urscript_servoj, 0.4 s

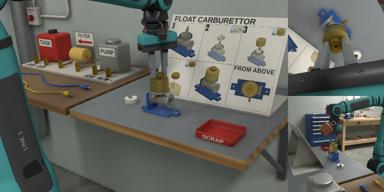R joints -12 -12 114 0 77 -59, 523 93 929, 0 -1 -100, -94 34 0, 25. Camera -188 -653 1231, 62 71 -34, 74 -67 -6
servoj([-0.2012, -0.2013, 1.9958, -0.0074, 1.3470, -1.0241])
rq_move(198)

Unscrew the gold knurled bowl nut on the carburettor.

servoj([-0.2012, -0.2003, 1.9892, -0.0050, 1.3565, -2.0471])
rq_move(208)
